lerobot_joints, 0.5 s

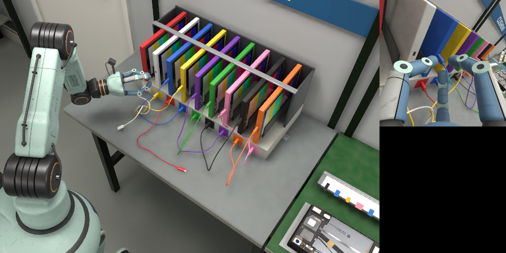R joints -35 49 112 -109 91 -102, 531 109 181, 80 -60 1, -60 -80 -2, 21, tips 0 -18 147, 16 9 147, -16 9 146. Torso joints 281. Base. Camera -179 -655 1205, 48 38 -79, 61 -79 -1
{"j1.pos": -35.1, "j2.pos": 49.0, "j3.pos": 112.5, "j4.pos": -108.7, "j5.pos": 90.7, "j6.pos": -101.9, "grip.pos": 15, "thumb_x.pos": 0.0, "thumb_y.pos": -17.9, "thumb_z.pos": 146.6, "index_x.pos": 16.1, "index_y.pos": 9.3, "index_z.pos": 146.6, "middle_x.pos": -16.2, "middle_y.pos": 9.4, "middle_z.pos": 146.3, "t1.pos": 280.8, "forward.pos": 0.0, "left.pos": 0.0, "turn_left.pos": 0.0}

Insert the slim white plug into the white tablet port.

{"j1.pos": -38.3, "j2.pos": 51.5, "j3.pos": 105.8, "j4.pos": -97.5, "j5.pos": 94.9, "j6.pos": -90.2, "grip.pos": 13, "thumb_x.pos": 0.0, "thumb_y.pos": -17.3, "thumb_z.pos": 146.4, "index_x.pos": 15.1, "index_y.pos": 8.0, "index_z.pos": 147.0, "middle_x.pos": -15.0, "middle_y.pos": 8.3, "middle_z.pos": 146.6, "t1.pos": 280.8, "forward.pos": 0.0, "left.pos": 0.0, "turn_left.pos": 0.0}
